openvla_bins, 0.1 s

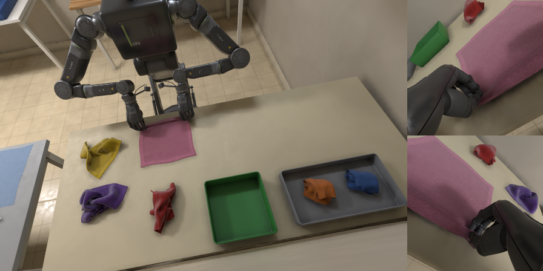R -327 -52 1100, 12 56 82, 21 79 -57, 0, tips 17 45 120, 22 60 125, 4 58 124, -13 55 122, -28 56 109. L -102 -100 1101, 11 57 82, -10 -81 58, 0, tips 16 -50 119, 23 -56 125, 4 -54 124, -13 -52 122, -28 -53 109. Base. Camera 910, -10 -49 -87

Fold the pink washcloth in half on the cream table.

128 128 128 128 128 128 0 128 128 128 128 128 128 128 128 128 128 128 128 128 128 128 128 128 127 128 128 128 0 128 128 128 128 128 128 127 129 128 128 128 128 128 128 128 128 128 128
